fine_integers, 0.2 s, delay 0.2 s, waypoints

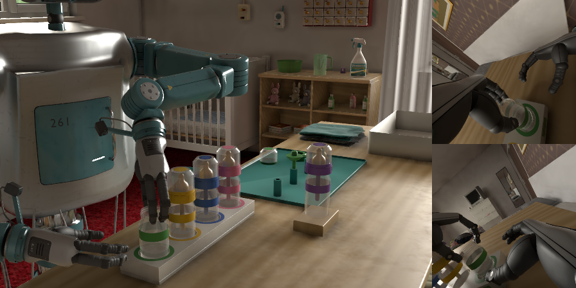R 500 -141 884, 6 96 -26, 100 -6 0, 73, tips 15 3 124, 21 91 126, 4 90 126. L 506 -47 921, 0 -1 -100, -93 36 0, 41, tips 16 -17 125, 21 -73 126, 4 -73 125. Base. Camera 1260 -578 1291, -71 66 -25, 68 73 -1
50013,-14111,88405,-14507,-13598,-11124,7290,1491,265,12444,2085,9071,12564,393,9038,12561,50637,-4713,92113,17719,-25937,94,4129,1606,-1695,12463,2129,-7319,12572,387,-7328,12543,0,0,0

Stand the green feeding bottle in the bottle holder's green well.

50008,-14071,88362,-14485,-13689,-11040,7334,1573,187,12442,2172,8992,12561,399,8997,12564,50545,-4194,95602,17739,-25974,-64,5147,1607,-1358,12459,2130,-7986,12568,395,-7918,12542,-12,61,2
